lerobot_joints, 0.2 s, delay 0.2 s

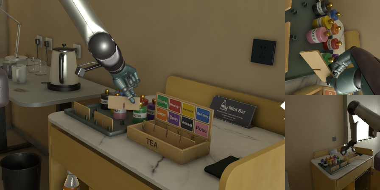R joints -25 50 -41 116 -50 -46 6, 566 -32 112, 39 -33 -86, 65 76 0, 0, tips 15 39 124, 24 53 125, 6 52 125, -9 41 57, -21 38 54. Torso joints 731. Base. Camera -142 -871 417, 65 72 -25, 75 -66 5
{"j1.pos": -25.0, "j2.pos": 50.3, "j3.pos": -40.9, "j4.pos": 116.3, "j5.pos": -49.7, "j6.pos": -46.3, "j7.pos": 6.4, "grip.pos": 0, "thumb_x.pos": 15.1, "thumb_y.pos": 39.1, "thumb_z.pos": 124.1, "index_x.pos": 23.6, "index_y.pos": 53.0, "index_z.pos": 124.8, "middle_x.pos": 6.2, "middle_y.pos": 52.4, "middle_z.pos": 125.4, "ring_x.pos": -9.5, "ring_y.pos": 40.9, "ring_z.pos": 57.3, "little_x.pos": -20.6, "little_y.pos": 38.3, "little_z.pos": 54.0, "t1.pos": 730.8, "forward.pos": 0.0, "left.pos": 0.0, "turn_left.pos": 0.0}

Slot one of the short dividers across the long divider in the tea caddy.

{"j1.pos": -9.9, "j2.pos": 54.8, "j3.pos": -42.3, "j4.pos": 104.6, "j5.pos": -73.7, "j6.pos": -64.9, "j7.pos": 3.6, "grip.pos": 0, "thumb_x.pos": 17.1, "thumb_y.pos": 58.0, "thumb_z.pos": 116.5, "index_x.pos": 21.4, "index_y.pos": 44.1, "index_z.pos": 121.3, "middle_x.pos": 5.1, "middle_y.pos": 42.6, "middle_z.pos": 120.2, "ring_x.pos": -9.6, "ring_y.pos": 40.5, "ring_z.pos": 57.8, "little_x.pos": -20.0, "little_y.pos": 38.2, "little_z.pos": 54.3, "t1.pos": 730.8, "forward.pos": 0.0, "left.pos": 0.0, "turn_left.pos": 0.0}
